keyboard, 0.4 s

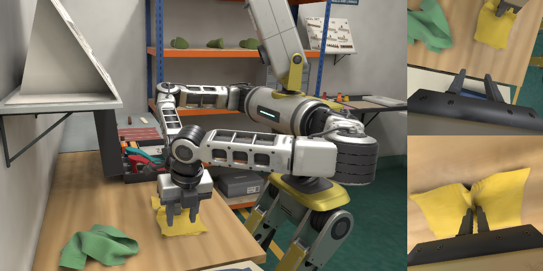R -69 517 894, 0 100 -1, -30 1 95, 10. L -41 408 669, -9 96 28, 95 0 32, 43. Base. Camera 531, 1 30 95, 100 -2 0

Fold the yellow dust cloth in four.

R> r5 x5
